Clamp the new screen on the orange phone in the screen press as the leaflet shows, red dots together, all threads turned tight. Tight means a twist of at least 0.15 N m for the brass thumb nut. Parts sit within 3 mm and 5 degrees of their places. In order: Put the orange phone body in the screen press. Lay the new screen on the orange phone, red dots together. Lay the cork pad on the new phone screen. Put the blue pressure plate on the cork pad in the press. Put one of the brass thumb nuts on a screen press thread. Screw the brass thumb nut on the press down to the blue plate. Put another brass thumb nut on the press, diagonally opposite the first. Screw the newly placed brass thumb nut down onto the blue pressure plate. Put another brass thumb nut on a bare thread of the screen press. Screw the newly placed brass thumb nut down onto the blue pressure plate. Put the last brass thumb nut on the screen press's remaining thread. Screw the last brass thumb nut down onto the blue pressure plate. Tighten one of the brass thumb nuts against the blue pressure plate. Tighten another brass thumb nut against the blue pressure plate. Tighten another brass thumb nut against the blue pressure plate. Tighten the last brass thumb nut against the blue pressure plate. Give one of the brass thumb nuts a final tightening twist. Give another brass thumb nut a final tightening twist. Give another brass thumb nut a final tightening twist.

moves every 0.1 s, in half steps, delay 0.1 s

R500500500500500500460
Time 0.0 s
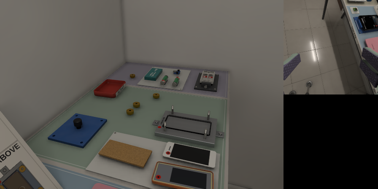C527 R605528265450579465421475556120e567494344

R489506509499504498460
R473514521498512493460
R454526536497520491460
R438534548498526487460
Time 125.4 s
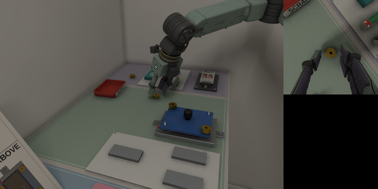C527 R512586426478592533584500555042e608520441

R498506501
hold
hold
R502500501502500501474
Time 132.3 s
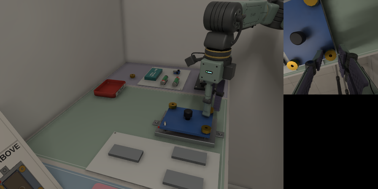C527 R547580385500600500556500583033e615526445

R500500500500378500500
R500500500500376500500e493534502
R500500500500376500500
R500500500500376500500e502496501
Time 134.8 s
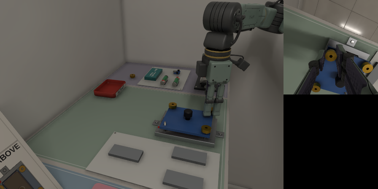C527 R547580385500600500483500402023e614527445

R500500500500622500500
R500500500500620500500
R500500500500620500500
R500500500500620500500e509460492
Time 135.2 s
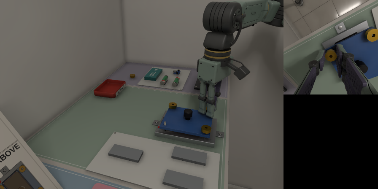C527 R547580385500600500413500451023e616521444

R500500500500620500500
R500500500500622500500
R500500500500620500500
R500500500500620500500e503484497
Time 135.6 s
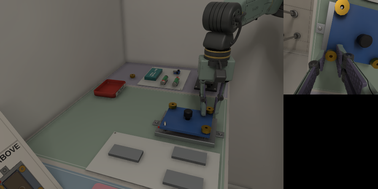C527 R547580384500600500407500536023e617512442

R502500501500622500500e502498501
R502500501500622500500e500500500
R502498501501618498500e498504501
R502498501501620498500e499496498
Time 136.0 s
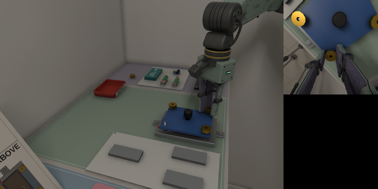C527 R547580384499600500469500595023e617512442

R502498501501620498500e498506501
R502498501500622500500
R502498501500622500500e500500500
R502498499501622498500e499504502
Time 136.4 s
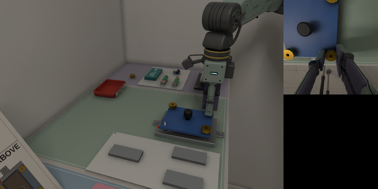C527 R547580385499600500553500585023e617512442

R502498499501622498500e500498500
R502498499500618500500e499504502
R502498499500622500500
R502498499498620499500e504478493
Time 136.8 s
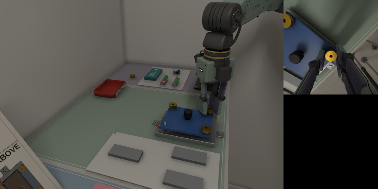C527 R547580385500600500599500512023e617511442

R502498499498594499500
R502498499500548500500
hold
hold
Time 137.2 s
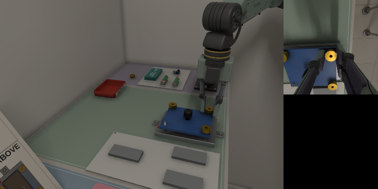C527 R547580385499600500591501459023e618508441

hold
R500500500500500500500
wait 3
R500500500500500500510
hold
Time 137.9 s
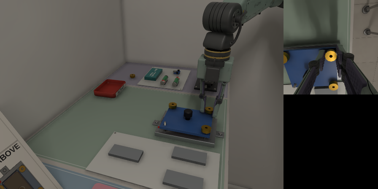C527 R547580385499600500591501458023e618508440

hold
hold
R500500500500480500500
R501498498501434498500
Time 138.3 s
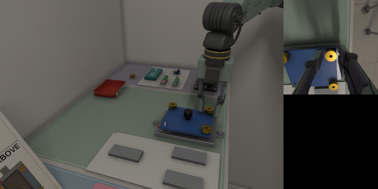C527 R547580385499600500591501458033e618508440

R501498498501396498500
R501500498500380500500
R500500500498376499500
R500500500500380500500e495542511
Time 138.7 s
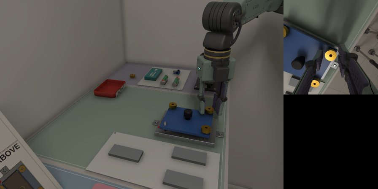C527 R547580384500600500598500522033e617513442

R500500500500380500500
R500500500500378500500
R500500500500378500500
R500500500500378500500
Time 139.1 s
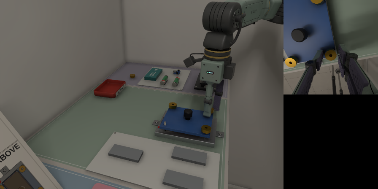C527 R547580385500600500535500594033e615523444

R500500500500378500500
R500500500500380500500
R500500500500378500500
R500500500500376500500e493532502
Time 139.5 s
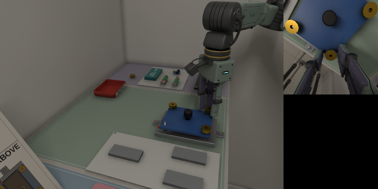C527 R547580385500600500459500591033e614528445

R500500500500376500500
R500500500500380500500e500500500
R500500500500378500500e501486498
R500500500500380500500
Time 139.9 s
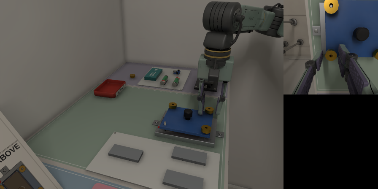C527 R547580385500600500401500513033e614531445

R500502500500378500500
R500502500500378500500e502496501
R500500500500376500500e506486502
R500498500500378500500
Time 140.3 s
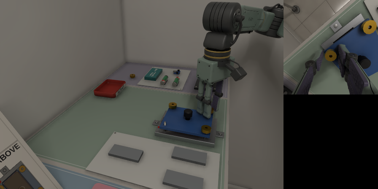C527 R547580385500600500427500431033e614531445

R500500500500398500487
R500500500500444500500
hold
R500500500
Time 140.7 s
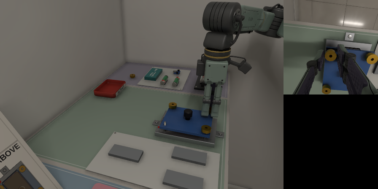C527 R547580385500600500478500402024e613533445

R500500500500520500500
R500500500500564500500
R500500500500604500496
R500500500500620500500
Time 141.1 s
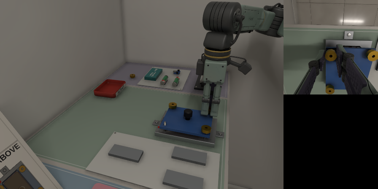C527 R547580385500600500458500409023e613532445

R500500500500622500500
R500500500500622500500
R500500500500622500500
R500500500500622500500
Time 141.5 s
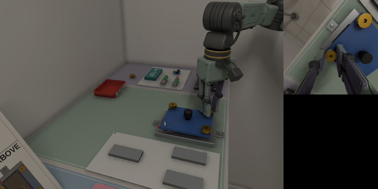C527 R547580384500600500403500475023e615526445

R500500500500620500500
R500500500501622498500
R502500501501622498500
R502500501500624500500
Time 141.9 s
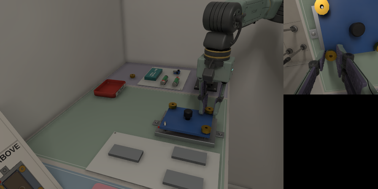C527 R547580384500600500427500569023e616517443

R502500501500622500500
R502500501501624498500e503470490
R502500501501624498500e499496498
R502500501501620498500e499496498
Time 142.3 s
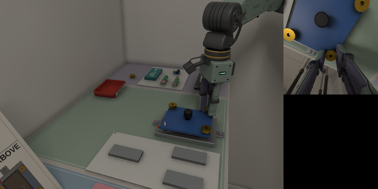C527 R547580385500600500509500600023e617512442

R502500499501620498500e498506501
R502500499501622498500e499502502
R502500499500622500500e499506502
R502500499500622500500e500500500
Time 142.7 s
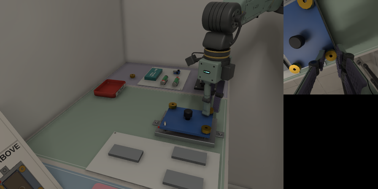C527 R547580385500600500583500556023e617512442

R502500499500624500500
R502498499498622499500e503470488
R502498499498604499500
R502498499501558498500
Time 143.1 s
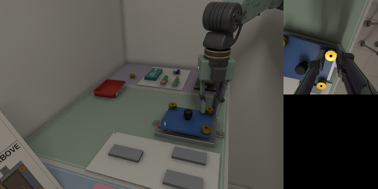C527 R547580385500600500598500480023e618509441

R501498498501516498500
hold
hold
R502498499500500500510
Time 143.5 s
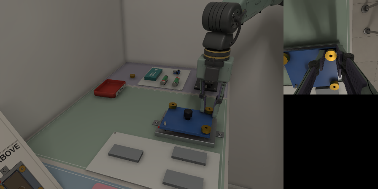C527 R547580385500600500590500456023e618506440

hold
hold
R498500499
R498502499498480499500
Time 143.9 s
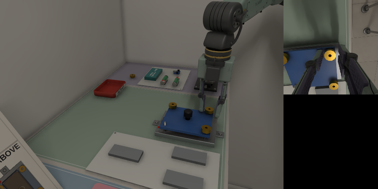C527 R548580385500600500590500455033e618506440

R500500500498434499500
R500500500500396500500
R500500500500380500500e492546514
R500500500500378500500
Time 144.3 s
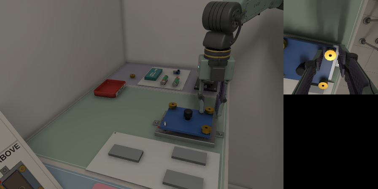C527 R547580384500600500600500508033e617513442

R500502500500380500500
R500500500500378500500
R500500500500376500500
R500500500500378500500
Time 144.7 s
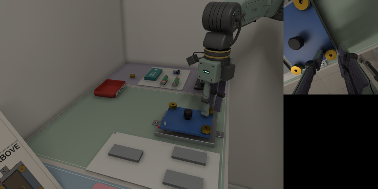C527 R547580384501600500557500582033e615520444

R500500500500378500500
R500500500500380500500
R500502500500376500500
R500500500500378500500e494536505
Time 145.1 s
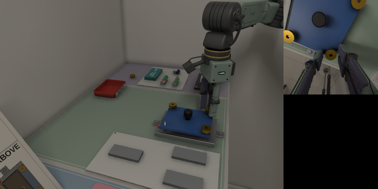C527 R547580385500600500471500596033e614527445

R500500500500376500500
R500500500500378500500
R500500500500378500500
R500500500500380500500e504492501
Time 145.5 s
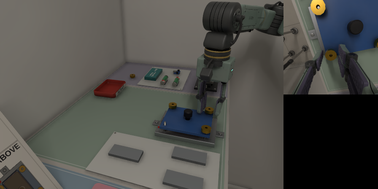C527 R547580385500600500407500537033e613533445

R500500500500376500500
R500500500500376500500
R500502500500376500500e500502500
R500500500500378500500e504480499
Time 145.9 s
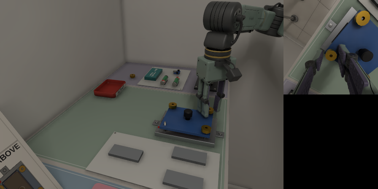C527 R547580384500600500408500460033e613533445

R500498500500380500500
R500500500500398500487
R500502500500442500500
hold
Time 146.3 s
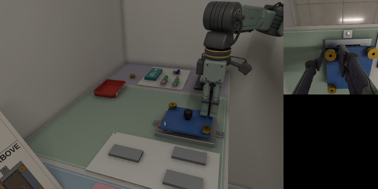C527 R547580384500600500469500405032e613532445

hold
R500500500500520500500
R500500500500564500500
R500500500500604500495
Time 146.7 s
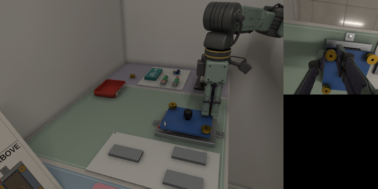C527 R547580385500600500472500404024e613533445

R500498500500620500500
R500498500500624500500
R500498500500622500500
R500498500500624500500
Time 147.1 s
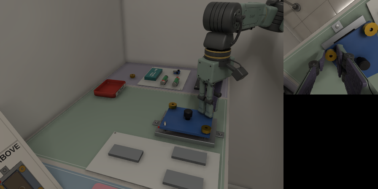C527 R547580384500600500406500465023e615526445

R500498500500622500500
R500498500500620500500
R500498500500622500500
R502498501500624500500
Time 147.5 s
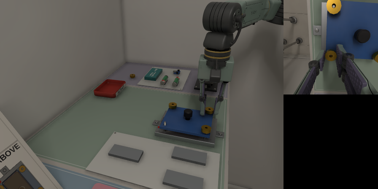C527 R547580384500600500409500541023e616520444

R502498501500624500500
R502498501501624498500
R502498501501622498500e499488496
R502498501501622498500e498500499
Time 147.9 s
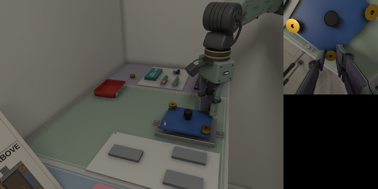C527 R547580385500600500487500599023e617512442

R502498501500622500500e501490496
R502498499500624500500e500500500
R502498499500622500500
R502498499499622498500e498506501
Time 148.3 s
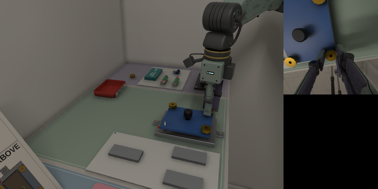C527 R547580385499600500570500571023e617511441

R502498499499620498500e499506502
R502498499500620500500
R502498499500622500500e502492499
R502498499500604500500e499504502
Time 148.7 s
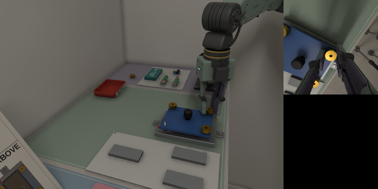C527 R547580385500600500599500490023e618510441

R502498499498556499500
hold
hold
R500500500500500500500
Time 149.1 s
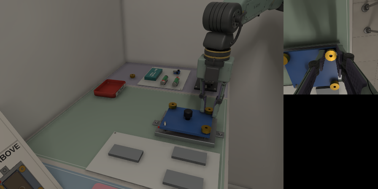C527 R547580385499600500589500455023e618510441

hold
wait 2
R500500500500500500510
hold
hold
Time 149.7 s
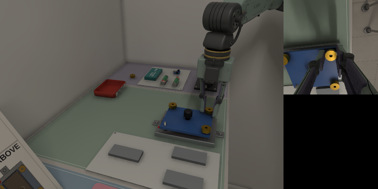C527 R547580385499600500589500454027e618510441

hold
R500500500500498500500
R501498498501470498500
R501498498501426498500
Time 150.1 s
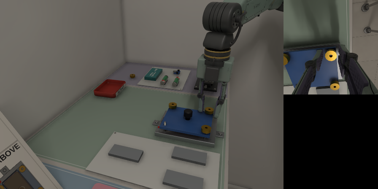C527 R547580385499600500589500455033e618511441

R501500498500396500500
R502500501500390500500
R500500500500386500500
R500500500500388500500e493538508
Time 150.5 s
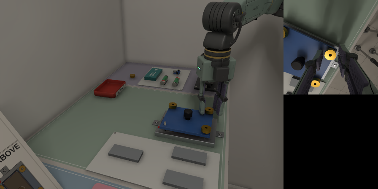C527 R548580385500600500596500529033e616517443

R500500500500388500500
R500500500500388500500
R500500500500388500500
R500500500500386500500
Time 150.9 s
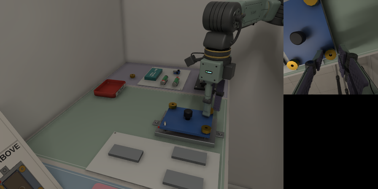C527 R547580385500600500553500585033e615523444

R500500500500390500500
R500500500500390500500
R500500500500386500500e493532502
R500502500500386500500
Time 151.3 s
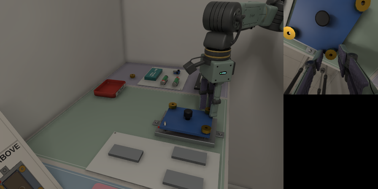C527 R547580385500600500464500593033e614530445

R498502499500388500500
R500500500500390500500e504492501
R500500500500390500500e502484499
R500500500500388500500
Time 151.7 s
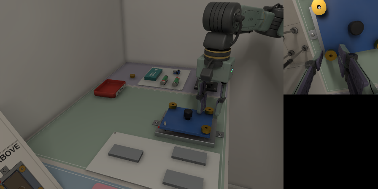C527 R547580384500600500411500546033e613532445

R500500500500388500500
R500500500500386500500e500500500
R500500500500388500500e502484499
R500500500500388500500
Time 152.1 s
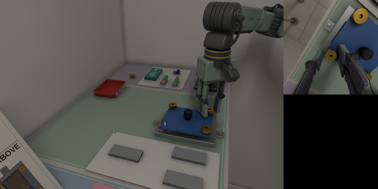C527 R547580384500600500406500466033e613532445

R500500500500388500500
R500500500500388500487e500500500
R500500500500414500500e504478499
R500500500500462500500
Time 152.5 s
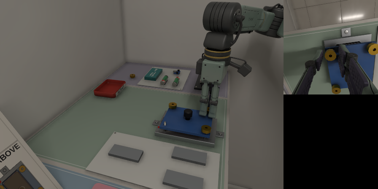C527 R547580384500600500468500405031e614531445

hold
hold
R500500500500530500500
R500500500500580500495
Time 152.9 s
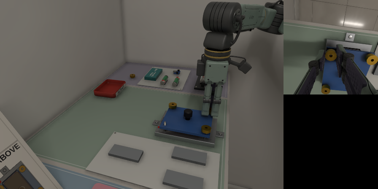C527 R547580385500600500477500403024e614530445

R500500500500612500500
R500500500500622500500
R500500500500622500500
R500500500500622500500
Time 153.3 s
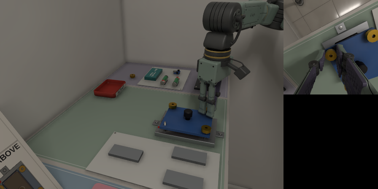C527 R547580385500600500419500441023e615525445

R500498500500624500500
R500498500500622500500
R500498500500620500500
R500498500500622500500
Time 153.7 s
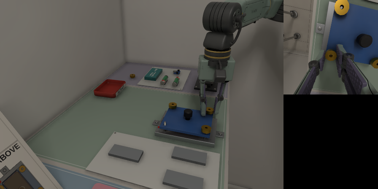C527 R547580384500600500407500537023e616516443

R502498501501622498500
R502498501501622498500e501488496
R502498501501624498500
R502498501500622500500e500502500
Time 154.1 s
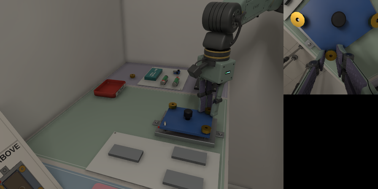C527 R547580384500600500461500592023e617512442

R502498501500624500500e500502500
R502498501501622498500e498504501
R502498499501624498500e498502501
R502498499500622500500e501496498
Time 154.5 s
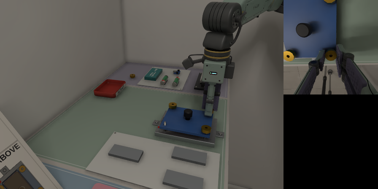C527 R547580385500600500557500582023e617512442

R502498499500624500500e499506502
R502498499500622500500
R502498499498624499500e504478493
R502498499498622499500e505470489
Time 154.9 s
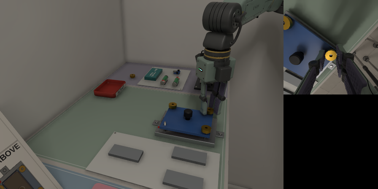C527 R547580385500600500598500518023e617511442

R502498499501590498500e501488496
R502498499501542498500
hold
hold
